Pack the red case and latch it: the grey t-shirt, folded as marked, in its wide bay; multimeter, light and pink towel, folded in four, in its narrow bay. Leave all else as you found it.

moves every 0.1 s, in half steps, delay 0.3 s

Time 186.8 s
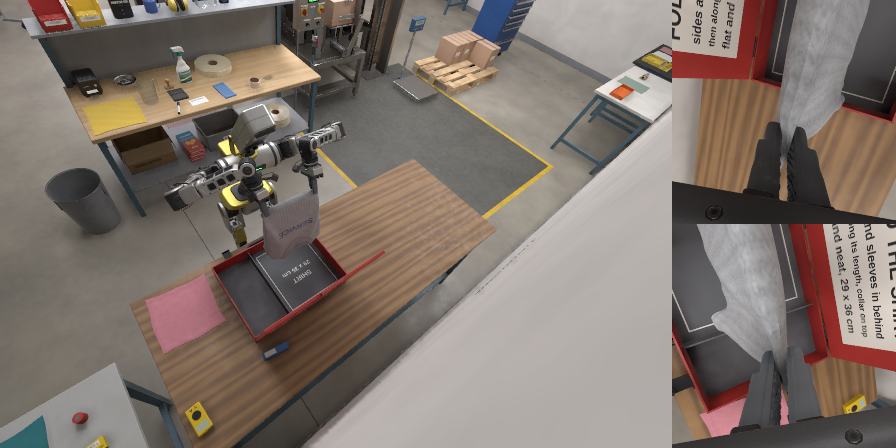C553 R465756445531590471555458428007e385737443 L512756481521591463445542572007e533732561

hold
R513504480497500499500 L513504480497500499500
R528506458497500497500 L527508459497500497500
R534510450497500497500 L534510450497498497500
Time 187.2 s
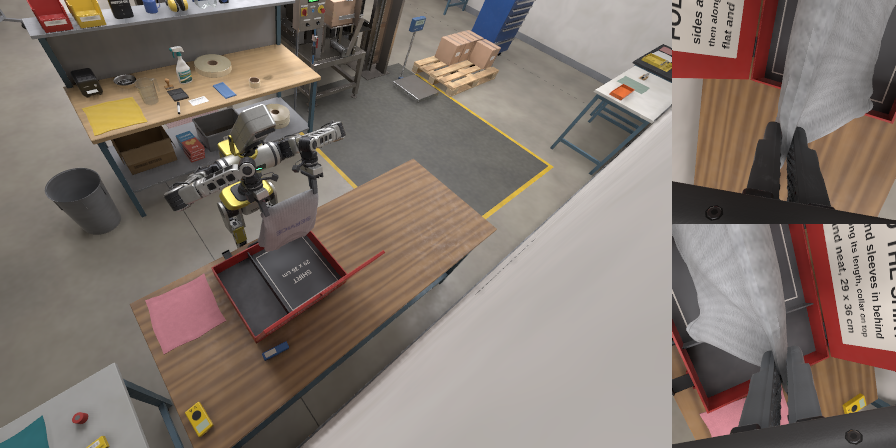C553 R465756445531590471555458428007e385737443 L512756481521590463445542572007e533732561

R532510451495498498500 L533510452494498496500
R530510456494498496500 L530510458494500496500
R530510458494500496500 L528508458494500496500
R530510458494500496500 L528510458
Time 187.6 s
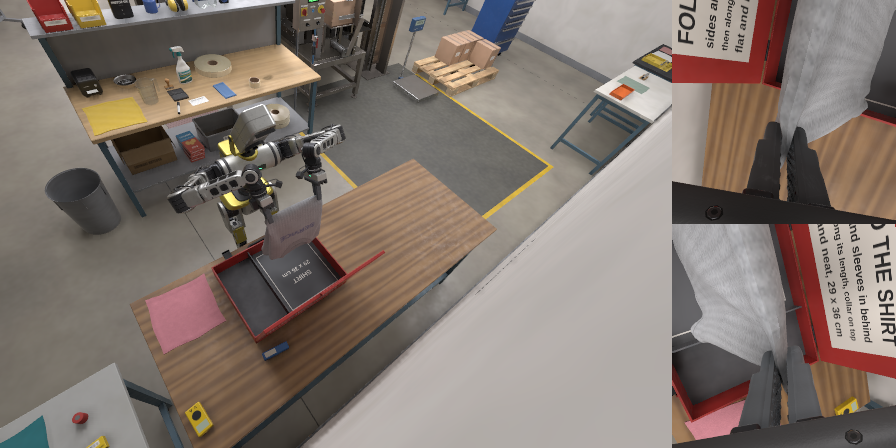C553 R470757438532589469554456428007e388739442 L517757474522590461445544571007e533733557

R528512458 L529512460495500498500
R527512461494498496500 L527512461494500496500
R526512462494498496500 L526512464494500496500
R524512464495500498500 L524512464
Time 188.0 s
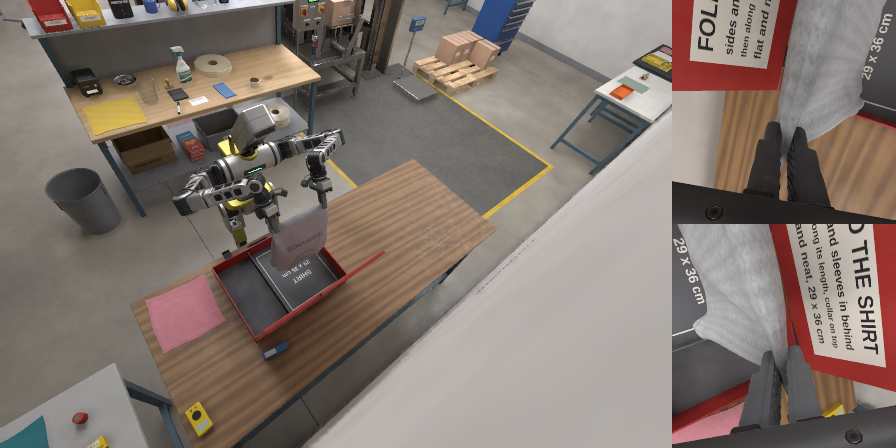C553 R478760427535587466553451431007e392741441 L525760463524587458446548569007e533735552

R525512466497500497500 L525512466495498498500
R525514466496500495500 L526514468494498496500
R523514467494500496500 L525516466494500496500
R524516469494498496500 L523518467496500495500
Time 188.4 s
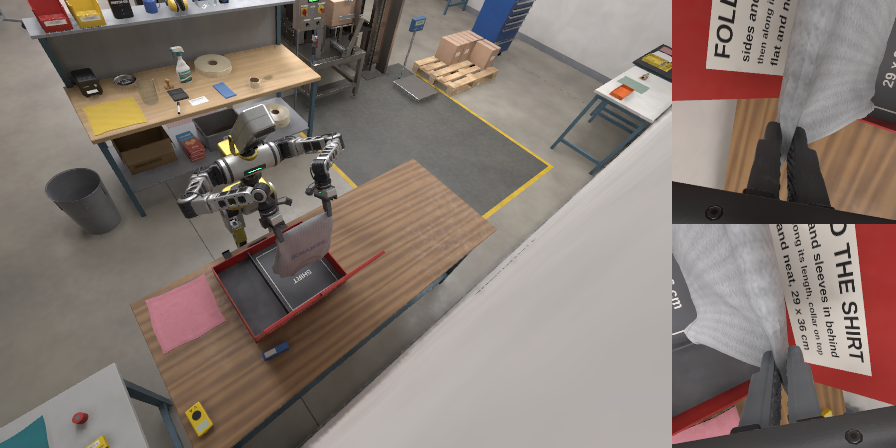C553 R484763419537585463552448432007e396744440 L530763455526585455447552568007e532738547

R523518467494500496500 L524518469494500496500e497506486
R523520467494500496500 L524518469494500496500
R524518469494500496500 L523518471494500496500
R521518472494500496500 L523520471
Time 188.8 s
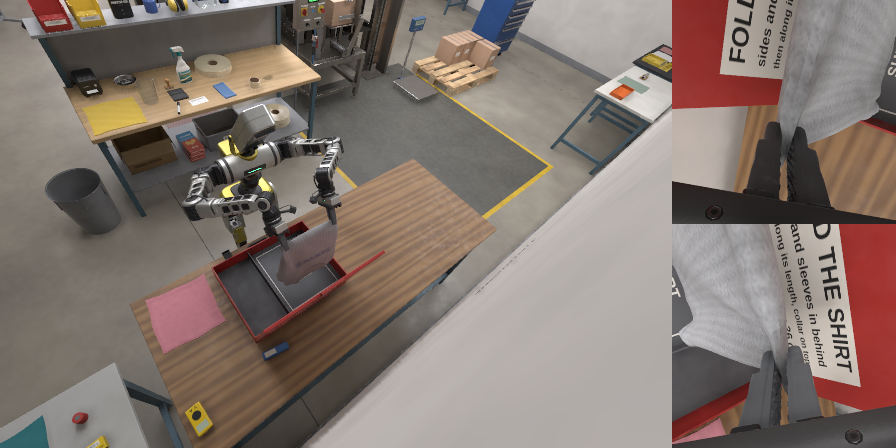C553 R489767411540583461551444434007e400746439 L536767448529583452449556566007e532741543

R519520473 L521518472497500497500
R518520475497500497500 L518518475494500496500
R517518478497500497500 L517518478
R514518481497500497500 L516518481
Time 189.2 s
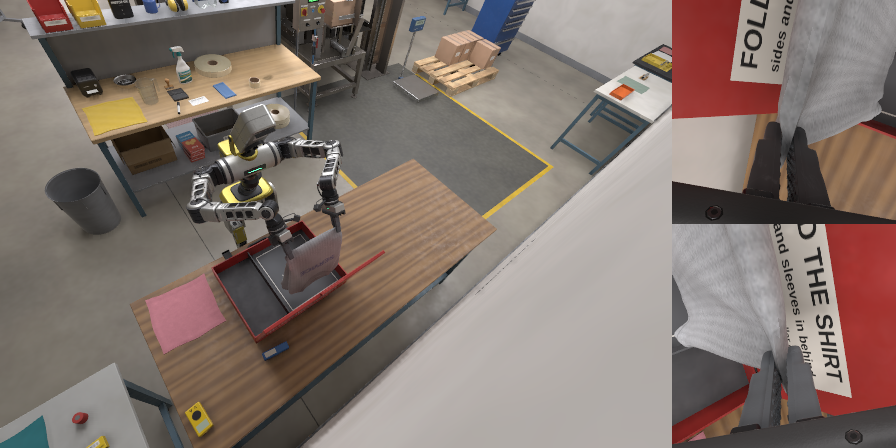C553 R494770405541581458549441436007e403749439 L541771442530581450450558564007e531743539

R512516482 L513518484499500498500
R509518485 L510518487
R511516489 L509516490
R509516490 L509516490
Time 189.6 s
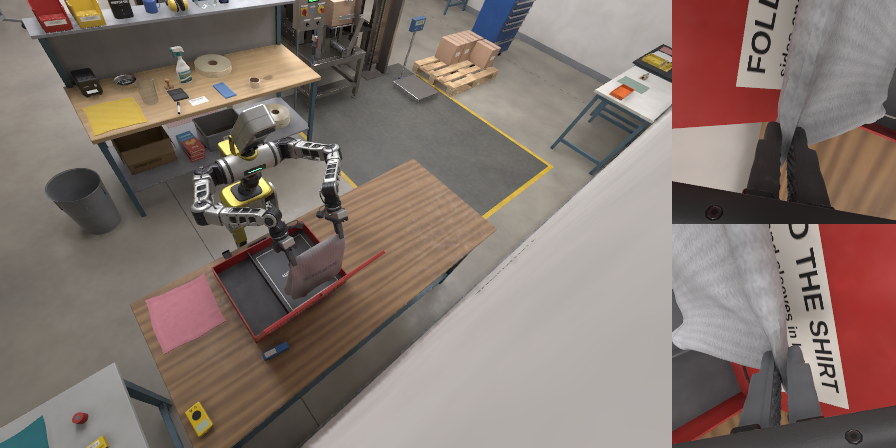C553 R497775400543579456548439437007e406752439 L544775437532579448451561563007e531746536

R506516489 L508518488
R507516491 L507516491
R505514491 L506512493
R503510497 L505510496
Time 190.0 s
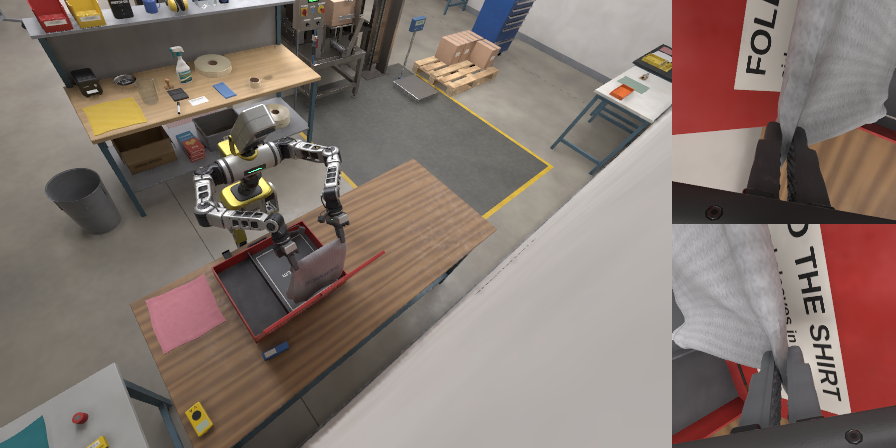C553 R500779397543579456548439437007e408754439 L547779434532579448452561563007e531748534

R501506497 L503506497
hold
L500500500
hold
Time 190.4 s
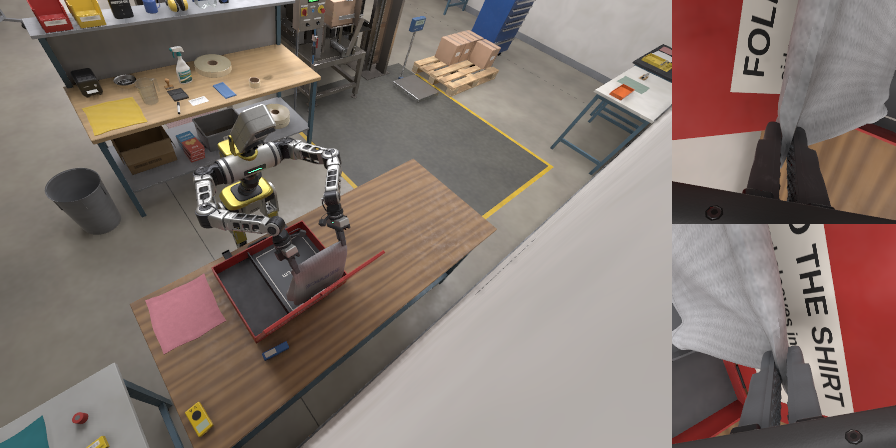C553 R501782396543579456548439437007e409755439 L548782432532579448451561563007e530750532

hold
R500500500
hold
hold
hold
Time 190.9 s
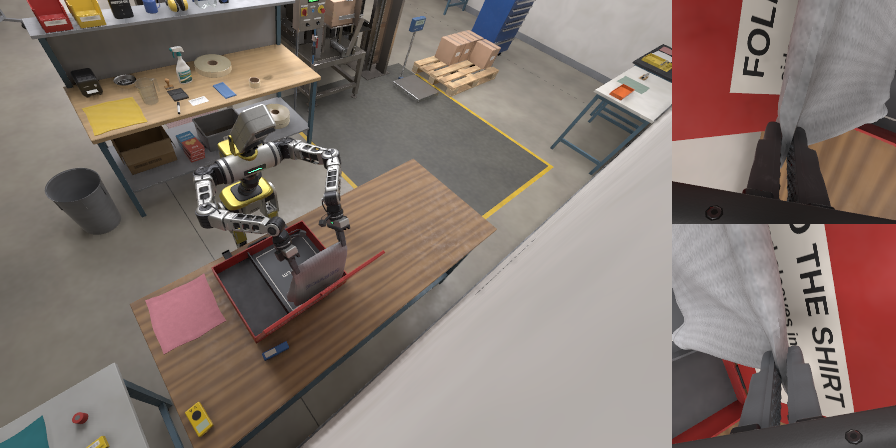C553 R501782396543579456548439437007e410756439 L548782432532579448452561562007e530750532

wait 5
R509500490 L508500493
R517500483498498501500 L515500483498500501500
R516504481 L516504481
R513504484 L516504485
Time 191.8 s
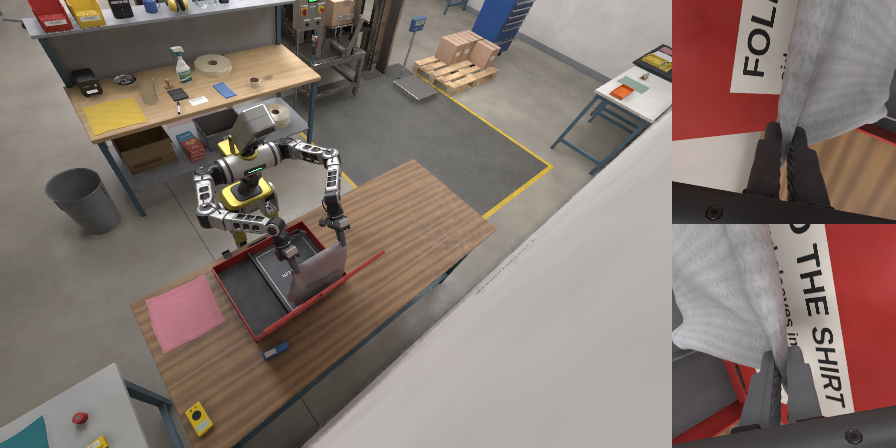C553 R501782395543579456548439437007e410756439 L548782432532579448452561562007e530750532

R512504487497500499500 L513506488499500498500
R511504489 L509506490
R507506491 L508506493
R505510496 L504508494
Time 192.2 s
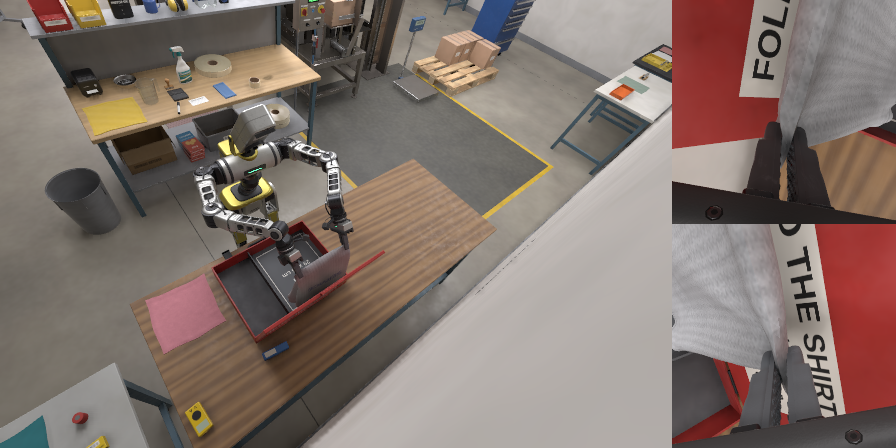C553 R505783392543579456549439438007e415757440 L552783428532579447451561562007e528752529

R499514498 L502514499
R498520501 L499520503
R496524501 L499524503
R496526506 L496526506
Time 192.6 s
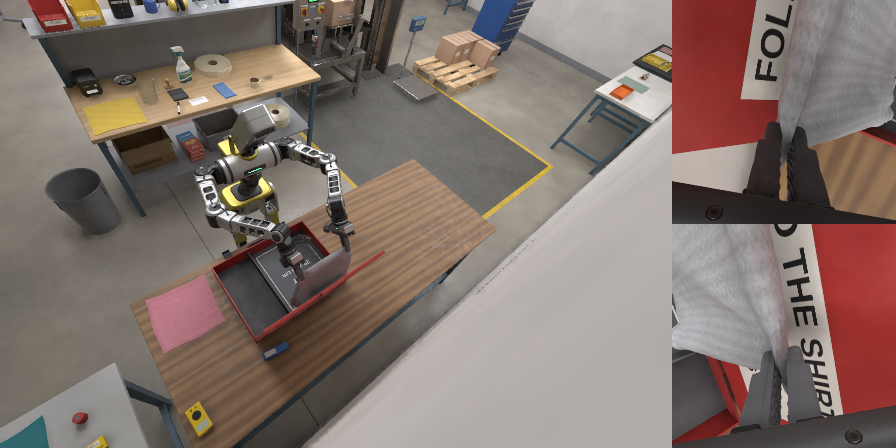C553 R506785390543578456549438438007e417758441 L553785427532578447452562562007e527753527

R486524519 L486524519
R474522532 L475522534
R464520545503500501500e450494483 L465520547501500502500
R458522551 L461520552
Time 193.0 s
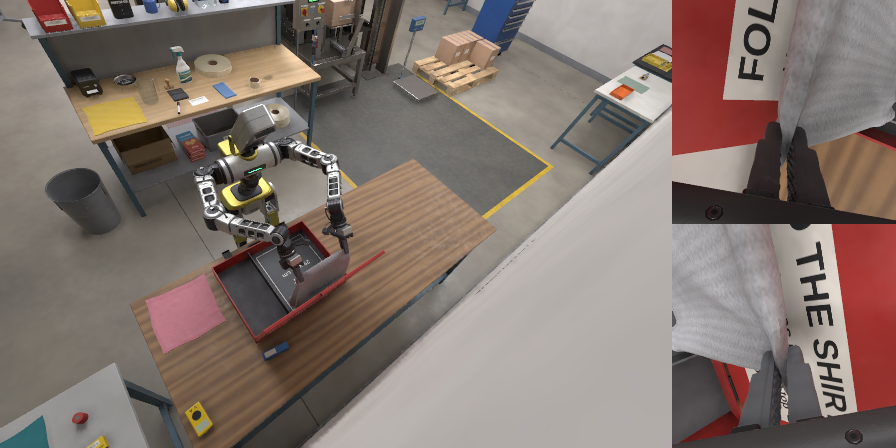C553 R505791391543578455549438438007e415760440 L552791428532578447452562562007e529755528

R462524550503500501500 L464524549503498503500
R466524544503500503500 L466526544
R468524539 L468524539503500501500
R470524538503498503500 L470524538503500503500e510494526
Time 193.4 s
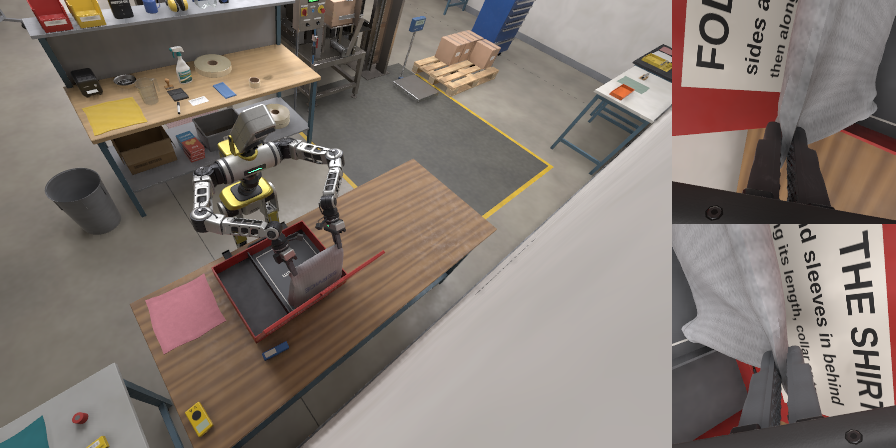C553 R497796401543579456549439438007e404760436 L544795438532579447451561562007e535754537

R472526537 L472526537503500503500
R475526534503500501500 L475526534
R484516519 L487516520503500501500
R496506506501500502500 L496506506
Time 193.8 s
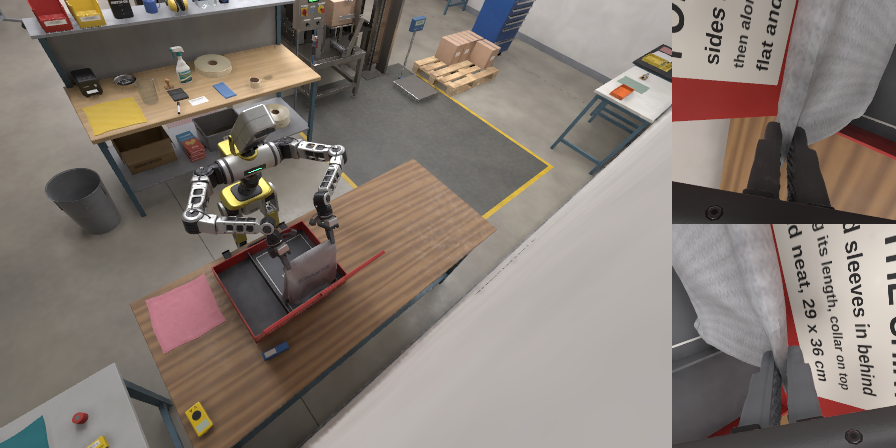C553 R491801410542581458550441437007e396761434 L537801447531581449450559563007e539754544

hold
R500500500 L500500500
hold
hold
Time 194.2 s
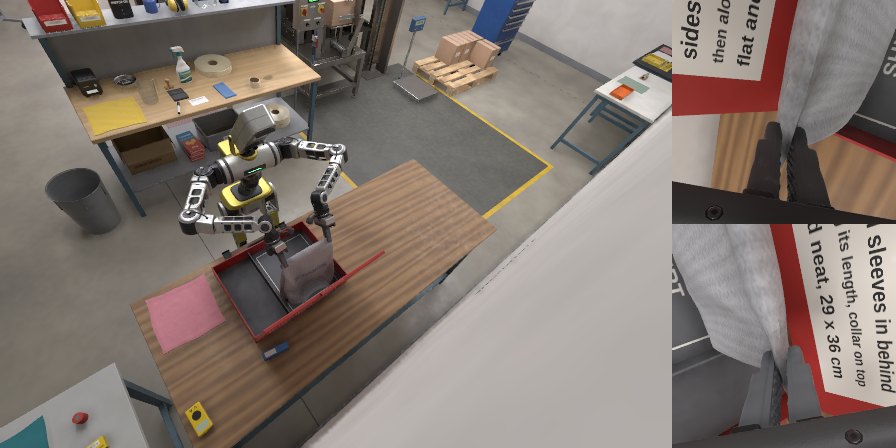C553 R488804413541581459550442436007e393762433 L535804450530581450450558564007e540754546

hold
hold
hold
hold
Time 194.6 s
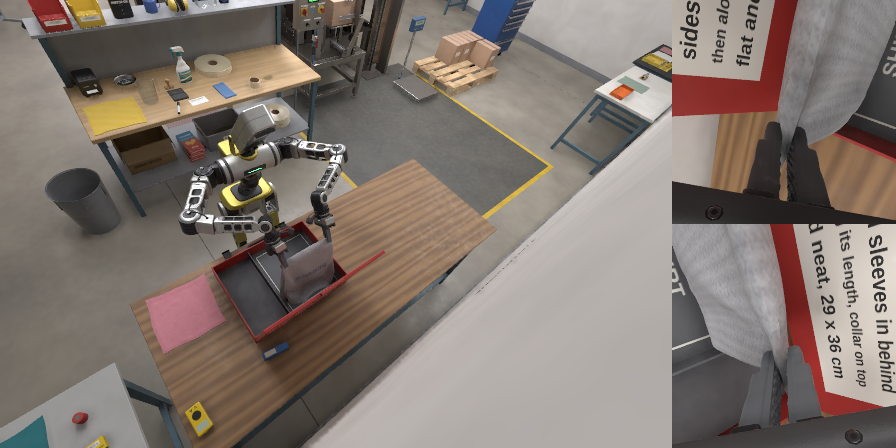C553 R488804414541582459551442436007e393762433 L535804450530581450450558564007e540754546

hold
hold
hold
hold
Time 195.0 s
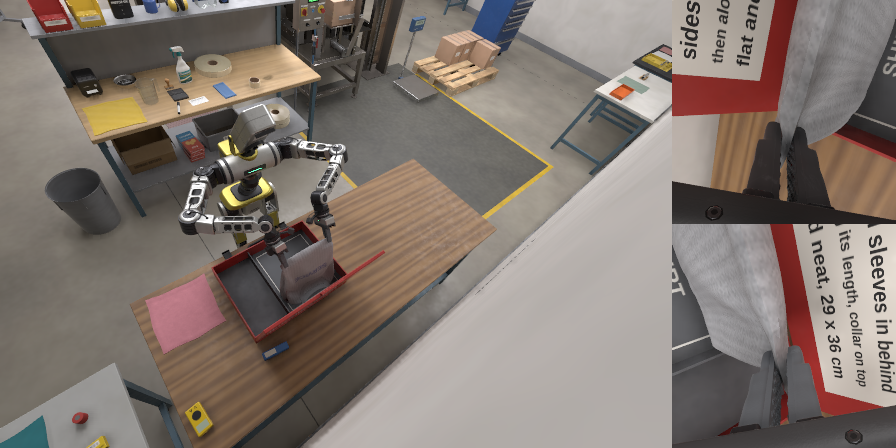C553 R488804414541582459551442436007e393762433 L535804450530581450450558564007e540754546

hold
R487518516501498502500 L488518518501500502500
R474536532503500503500 L475536534503500503500
R468542539503500503500 L471542540503500503500
R470542538503500503500 L472542537503500503500
R472542537503500503500 L472544537504500505500
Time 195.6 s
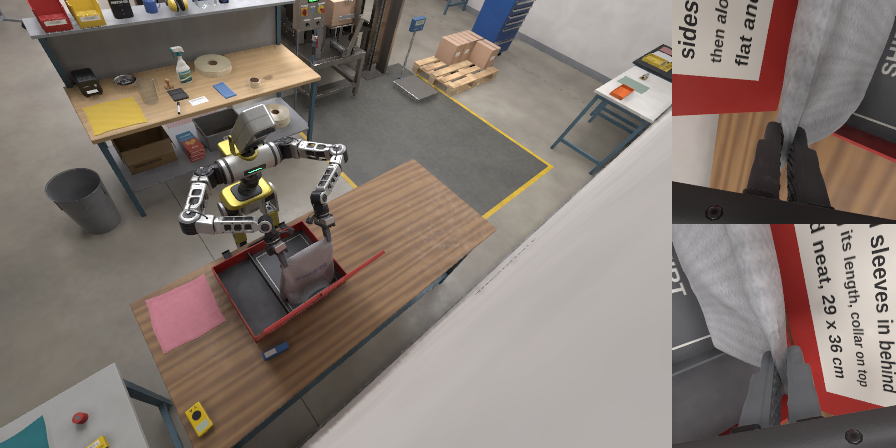C553 R487806415541582460551443436007e392762433 L534806452530582451449557564007e540754547

R471542535503500503500 L474542536503500503500
R471542535503500503500 L473540535505500502500
R473540535503500503500 L473540535505500502500
R475538534505500502500e488508498 L475540534503500503500e503506507
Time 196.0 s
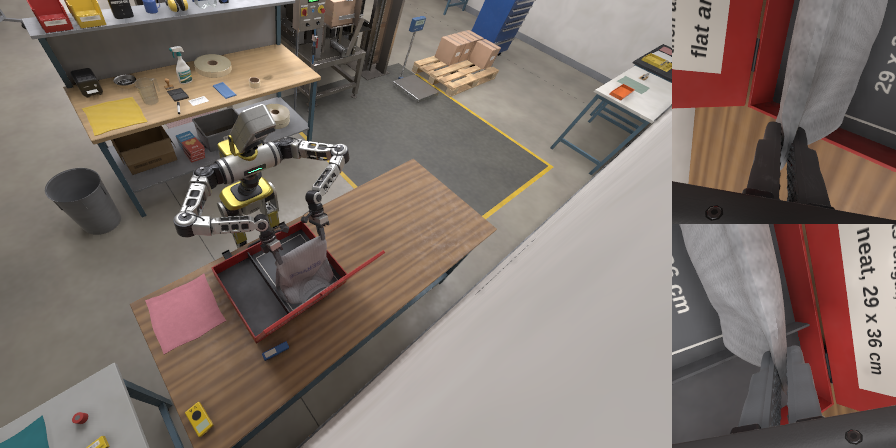C553 R480815423539584462552446434007e388766433 L527815460527584453448554566007e542757550

R475538534505500502500 L475540534503500503500e505508507
R474538532503500503500 L474538532503500503500e503512501
R474540532504498505500 L474538532503498503500
R476540531 L476538531503500503500
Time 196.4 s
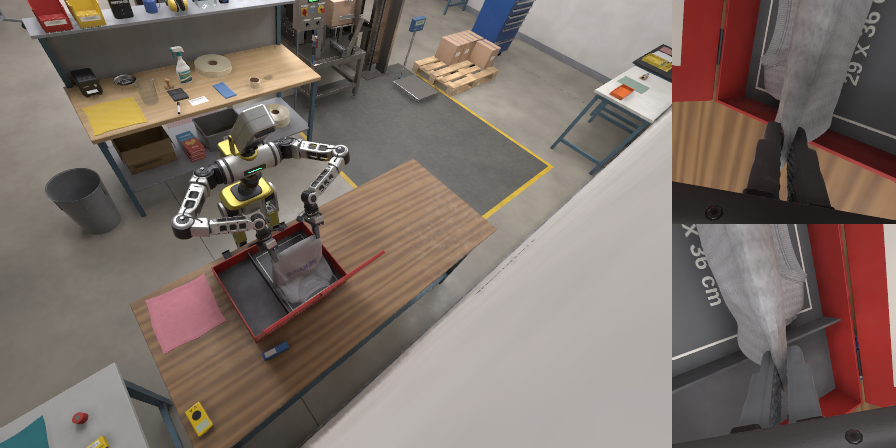C553 R475823430537585464553448433007e384769432 L522823467526585455447552568007e544760552

R477538529503500503500 L478538531504500505500
R477538529504500505500 L478540531504500505500
R479538528503500503500 L479540528505500502500
R479542528503500503500 L479540528505500502500
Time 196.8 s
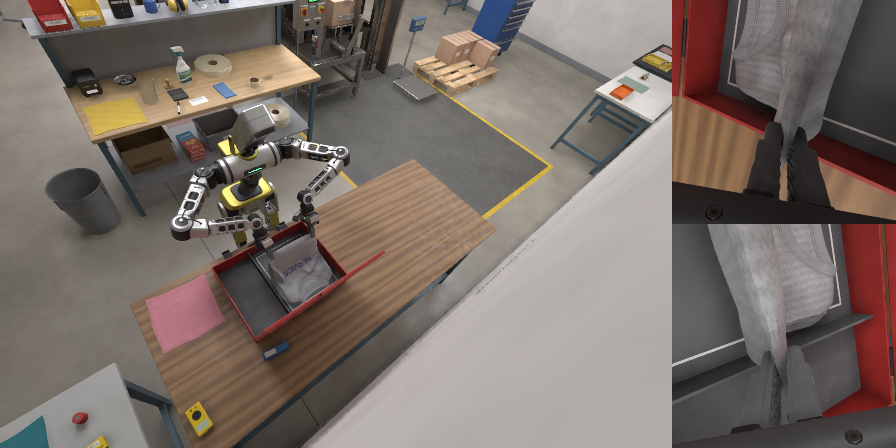C553 R469833438536587467554451432007e382772432 L516832475524587457446549569007e544763553

R478542526504500505500 L479542528504500505500
R478542526506500504500 L479544528504500505500
R479544528506500504500 L481544527506500504500
R480544525506500504500 L480542525506500504500
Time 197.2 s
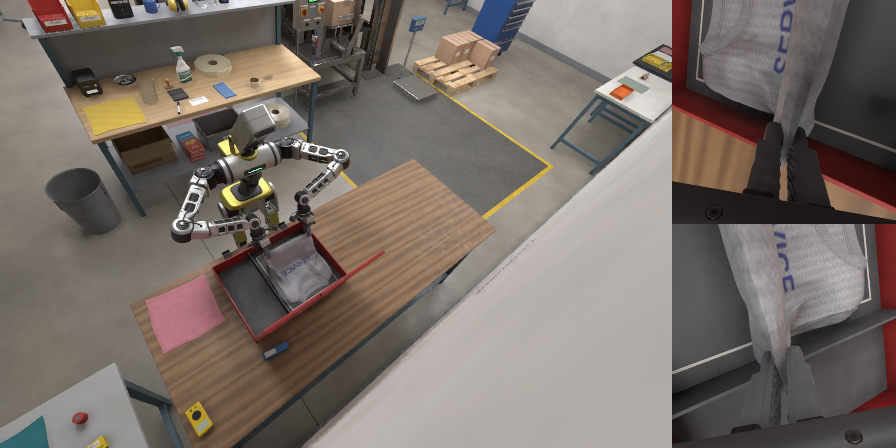C553 R464841444533589469555455430007e381776432 L511841481522589460445545571007e545767552

R482542525504498505500e503516501 L481542523505500502500e497518493
R483540522503498503500e503514501 L483540522505500502500e498518490
R484536519503500503500 L484536519503500503500e500518494
R485532517503500503500 L488532518503500503500
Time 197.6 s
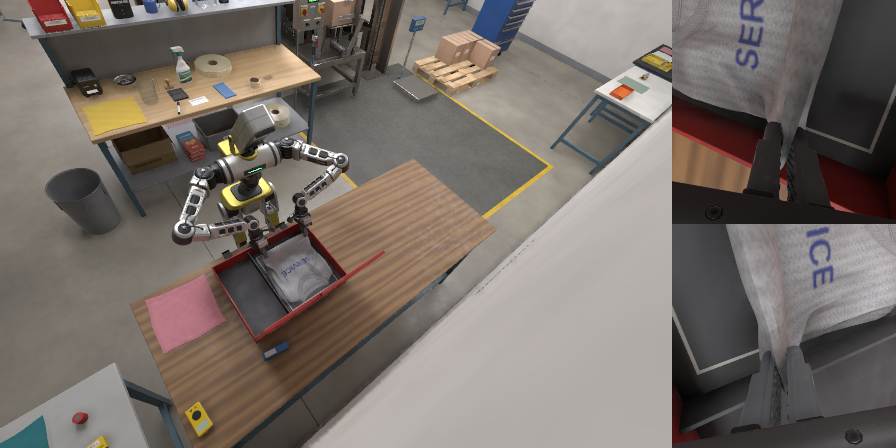C553 R459851450531591472556459428007e381782432 L506851487519591464444540572007e545773552

R489528515503500503500 L489528515503500503500
R490526513503500503500 L490526513503498503500
R490524513503500503500 L490524513503498503500
R491522510 L492522512
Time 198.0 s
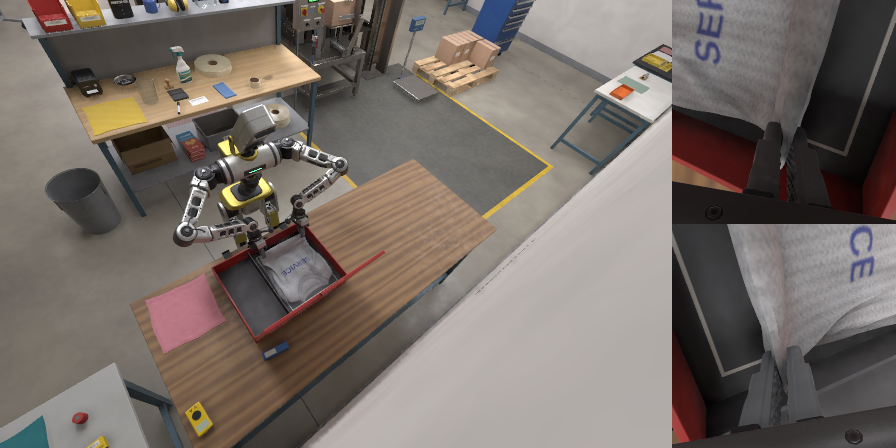C553 R456859454529592475558462427007e382785432 L503859491517593466443537573007e545777550

R493520509503500501500 L493518509
R496512506 L496512506501500502500
hold
hold
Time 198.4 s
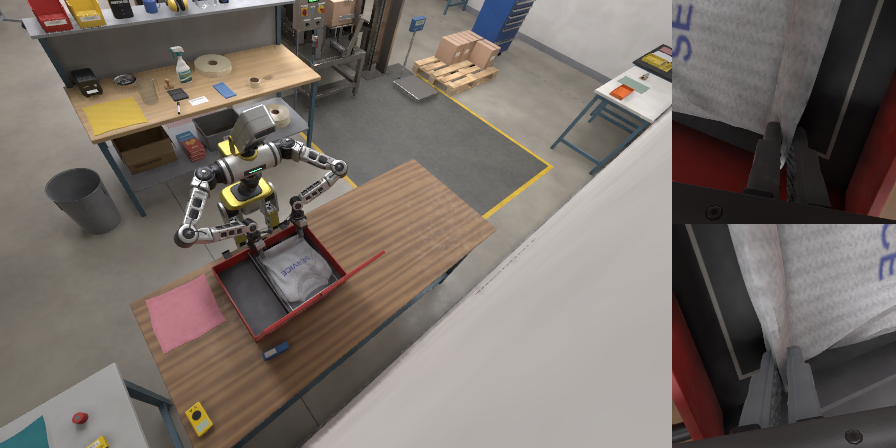C553 R454865457527593476558465427007e382789433 L501865494516593468442535574007e544781549

hold
hold
R499500498501500502517 L500500500502500499517
hold
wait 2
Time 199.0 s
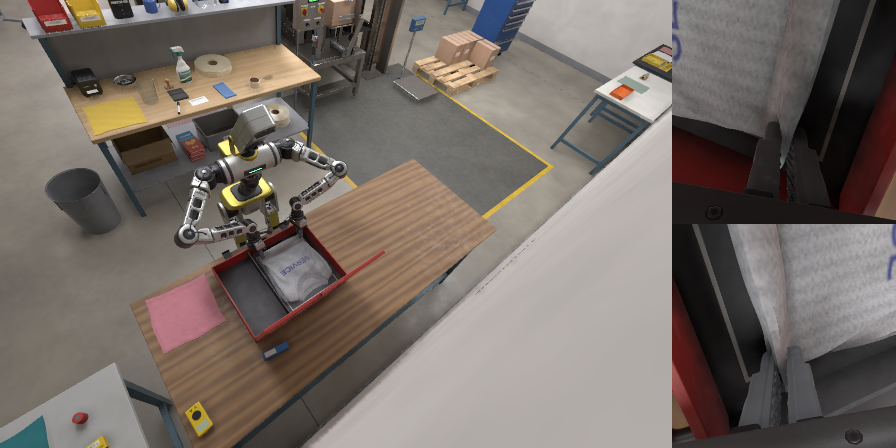C553 R453866458527594477558465426007e382790433 L500866495515594468442534574007e544782549

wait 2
R499496503 L500498500
R497492503 L499494503
R495488504 L496486506
R494482507 L494480507
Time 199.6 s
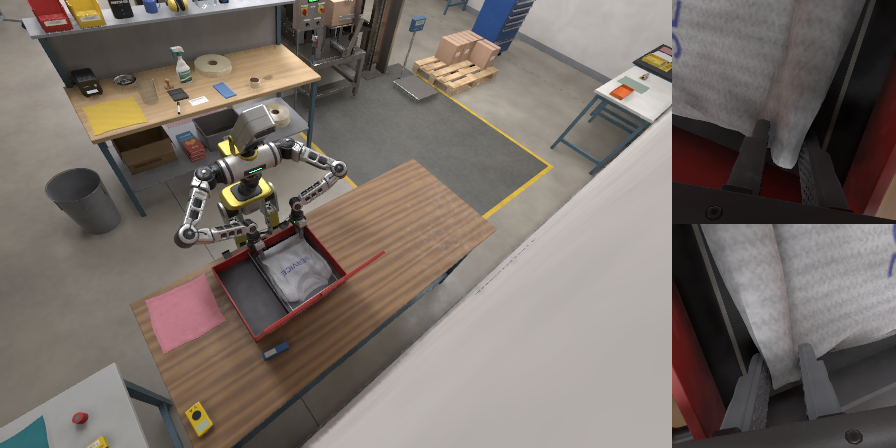C553 R453866458526594478558466426024e382789433 L500866495515594469442534574024e544782549

R493478509 L494478507
R493476509 L493476509
R492474512500500500503 L492474512502500499503
R490474513501500502500 L490474513
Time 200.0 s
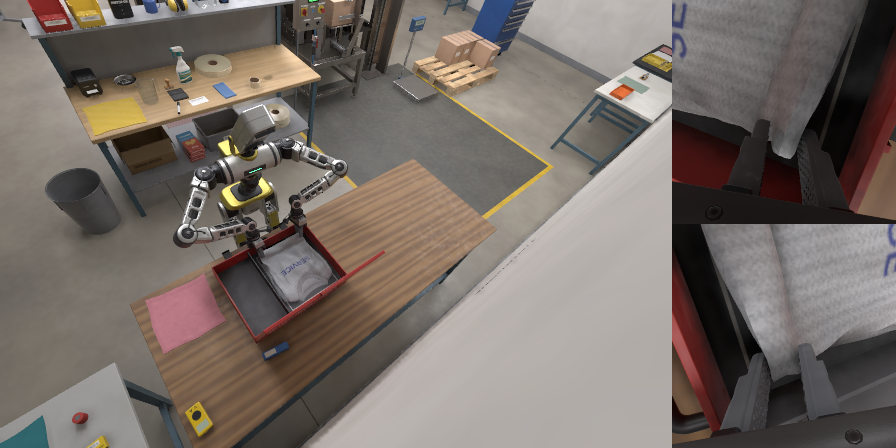C553 R452863459526594478558466426024e381788433 L499863496515594469442534574024e545781550

R489474515503500501508 L488474513503500501507
R489472515503500501500e497480499 L487472516
R488470513503500503507 L489470515503502501506
R492470512503500503500 L492470512503500503500
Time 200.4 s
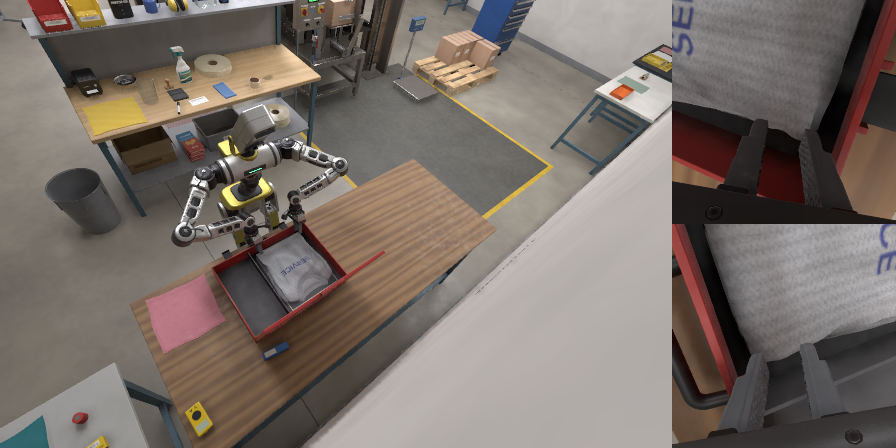C553 R450857462526594478558467426034e380786433 L497857498515594470442533574034e545778550

R493470509503500503505 L494470507503500503504
R497468503 L497468503503502501500e499472503
R500470500501498504506 L498468501503504501505
R500470500501494504500 L499470498504504500500
